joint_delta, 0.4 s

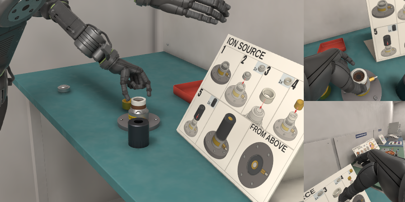R joints -6 131 31 127 62 -71 148, 514 -285 388, 80 16 -58, 36 -90 24, 81, tips 13 -10 103, 18 89 104, 3 90 105, -11 90 102, -24 88 86. L joints 105 47 -115 126 43 -50 120, 502 67 87, 8 -51 -86, -99 -15 0, 37, tips 13 -5 105, 12 -73 105, 5 -37 62, -8 -33 55, -18 -33 50. Torso joints 663. Base. Camera 46 -1139 575, 35 86 -37, 92 -38 0

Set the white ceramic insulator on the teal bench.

R500500500500500500500500 L479496500496474500512499t500500500i500500500m500500500r500500500l500500500 B500500500
